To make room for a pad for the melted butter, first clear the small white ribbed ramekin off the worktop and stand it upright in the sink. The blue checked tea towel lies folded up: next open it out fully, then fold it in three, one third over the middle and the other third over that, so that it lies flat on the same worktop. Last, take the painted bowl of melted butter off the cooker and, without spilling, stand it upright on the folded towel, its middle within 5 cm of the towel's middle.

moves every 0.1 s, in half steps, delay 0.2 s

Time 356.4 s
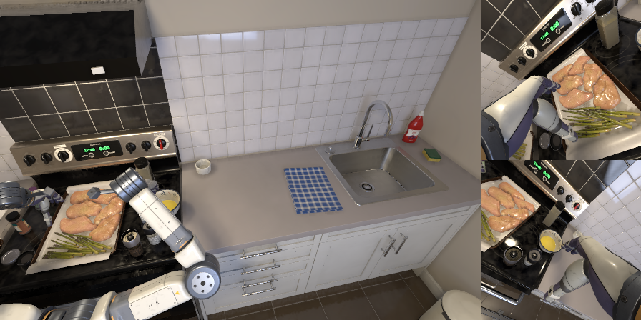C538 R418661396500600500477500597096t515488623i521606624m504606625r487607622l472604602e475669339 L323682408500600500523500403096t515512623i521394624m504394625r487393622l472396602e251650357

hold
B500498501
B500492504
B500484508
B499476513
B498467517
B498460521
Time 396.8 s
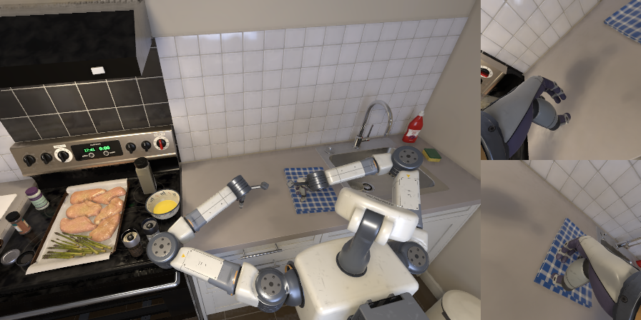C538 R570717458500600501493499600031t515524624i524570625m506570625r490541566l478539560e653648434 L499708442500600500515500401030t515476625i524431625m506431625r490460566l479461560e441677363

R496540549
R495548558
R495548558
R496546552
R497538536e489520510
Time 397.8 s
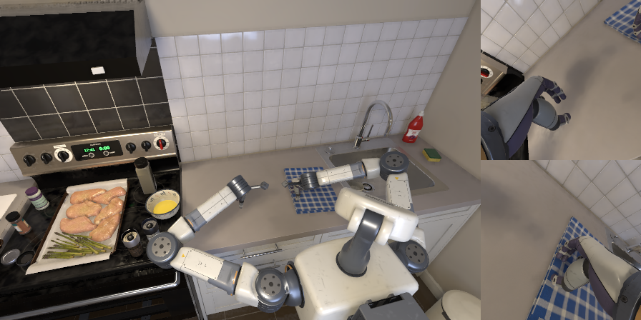C538 R569734475500600500492500600036t515522624i524572625m506573625r490541566l478539560e649658440 L499708442500600500515500401030t515476625i524431625m506431625r490460566l479461560e441677363

R500500500
hold
Rt500499500
R500502500
R500504500
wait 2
R501502503t500501501i500499501m500498500
R500504504t500504500i500496500m500495500
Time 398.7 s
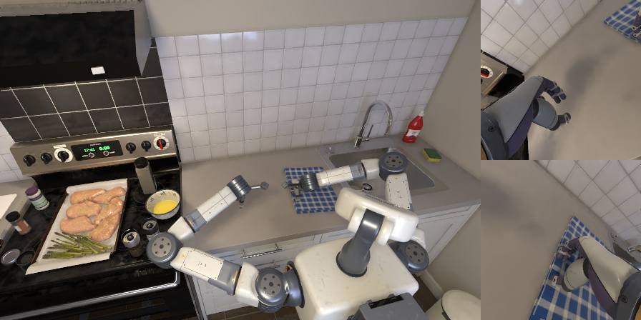C538 R569735475500600501493499600036t515522624i524572625m506572625r490541566l478539560e649659440 L499708442500600500515500401030t515476625i524431625m506431625r490460566l479461560e441677363

R500504504
R499504506t500506500i500495500m500495500
R500504507i500496500m500495500
Rt500505500i500496500m500495500
R501504505t500506500i500495500m500495500
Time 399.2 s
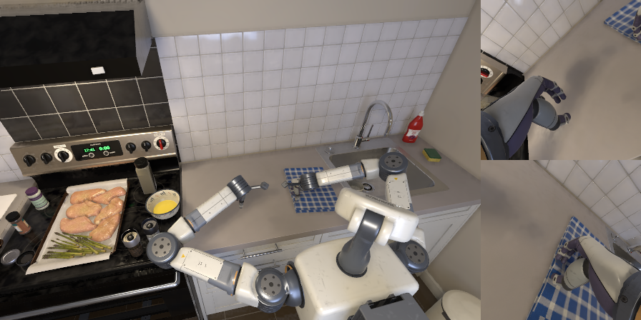C538 R569735476500600501492500600027t515525625i524567625m506567625r490541566l478539560e649659440 L499708441500600500515500401030t515476625i524431625m506431625r490460566l479461560e441677363

R500504507t500507499m500494499
R500504507i500496500
R499504506t500507499i500495500m500495500
R499504506i500495500m500496500
R499504506i500494500m500496500
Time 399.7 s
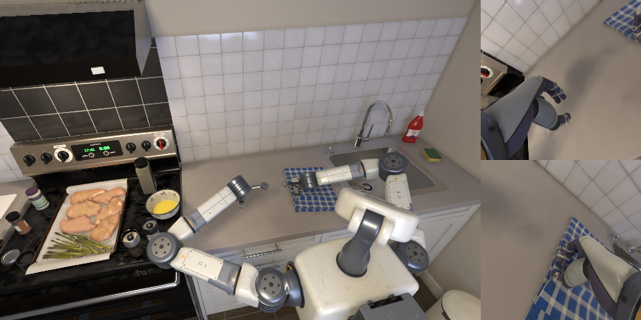C538 R569735477500600500493500600016t514530624i524561626m506559625r490541566l478539560e649660440 L499708442500600500515500401030t515476625i524431625m506431625r490460566l479461560e441677363

R499504506t501505500i500494500m500495500
R500504507t501506500i500493499m500495500
R500504507i499492499m500495500
Rt501501499i499492499m500495500
R500504504i500494499m500495500
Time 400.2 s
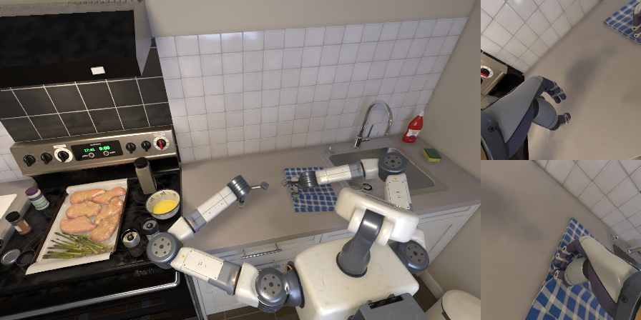C538 R569734478500600501493499600003t515535625i524553626m506552625r490541566l478539560e649660440 L499708441500600500515500401030t515476625i524431625m506431625r490460566l479461560e441677363

Rt501503499i500497499m500499500
Rt501508499i499498499m500499499r500500499l501500499
Rt501513498i498498499m499498498r500500497l501500497
Rt501511497
Rt501510497i499495498m499496498r500500497
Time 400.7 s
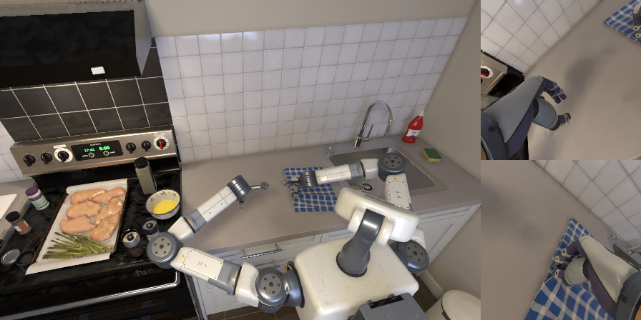C538 R569734479500600501493499600000t515536625i524550625m507551626r490541565l479539559e649660440 L499708442500600500515500401030t515476625i524431625m506431625r490460566l479461560e441677363

Rt501510497m500495498r500500497l500500498
Rr500500497l500500498
R502496501t501511497i498495498m500495497r500500497l501500498
R506478506r500500497l501501498
R517458515l500501498
R535442531m499494497r500501497l500500498e535474481
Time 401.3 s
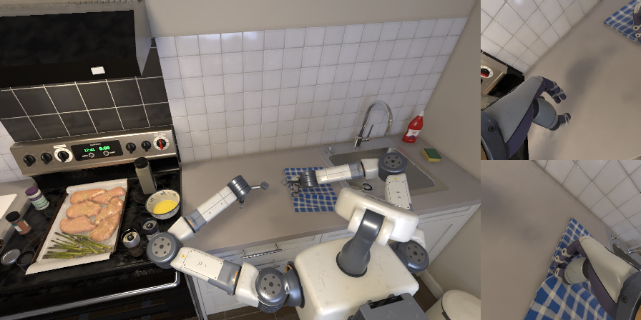C538 R569733479500600500493500600000t515537625i524550625m507551625r490540560l479540555e649659440 L499708442500600500515500401030t515476625i524431625m506431625r490460566l479461560e441677363

R553444547l500500498e546480479
R572464563l500501498e554498481
R581494571r499501498e553514486
R575524565e546524490
R561538554r499501499l500501499e530528497
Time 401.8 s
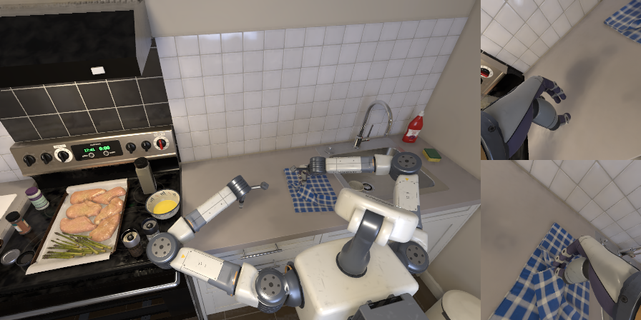C538 R583723492500600500493500600000t515537625i524551625m506551625r490541557l479541552e661657436 L499708442500600500515500401030t515476625i524431625m506431625r490460566l479461560e441677363

R543536538r500502499
R526524523
R511512509r500501500
R503504502
hold
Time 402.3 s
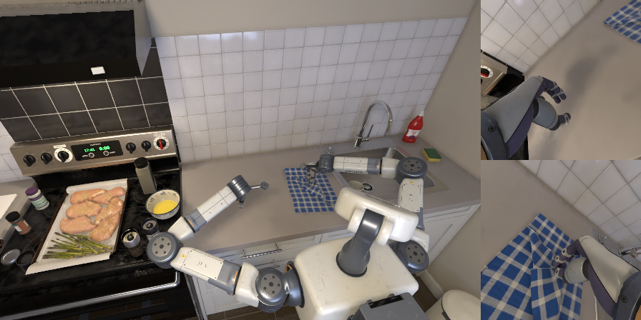C538 R593730500500600500493500600000t515537625i524551625m506551625r490543556l478542551e666662435 L499708442500600500515500401030t515476625i524431625m506431625r490460566l479461560e441677363

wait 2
Rt501507497i499498499m500498498r500499501l500499501
Rt501497499i500509500m500508499r500498503l501498504
Rt500489500i500512500m500516500r500496507l501499505
Rt500486501i500516501m500517501r500499506l501498507
Ri500513500r500499504
Rt500495500r500500502
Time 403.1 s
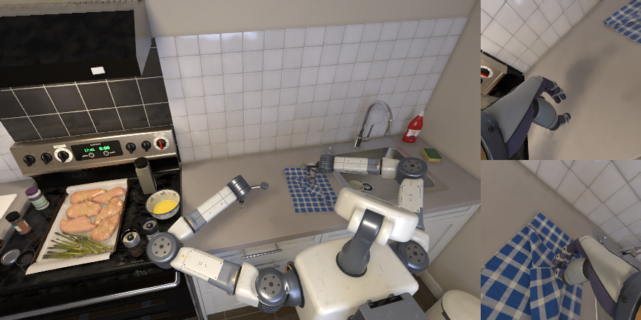C538 R593730500500600501493500600014t515532624i524559625m506562625r490540561l479540555e666662435 L499708442500600500515500401030t515476625i524431625m506431625r490460566l479461560e441677363

Rr500500502l500500502
Ri500501500r500500502
Rr500500502
R500498500
R500484500
R498464499
